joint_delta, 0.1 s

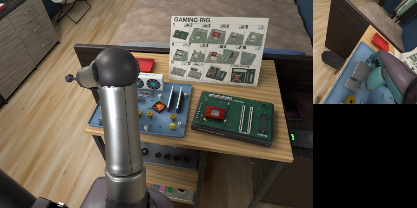R joints -16 30 34 101 -67 39 84, 495 318 52, 0 0 -100, 99 13 0, 33, tips 15 13 125, 16 80 125, 6 43 69, -9 40 61, -20 39 54. Torso joints 562. Base. Camera -109 -193 774, 62 28 -73, 33 -94 -8

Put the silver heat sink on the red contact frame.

R505494506495513506485485t502530494i503471493m500500498r500501497l500500498 B500500500
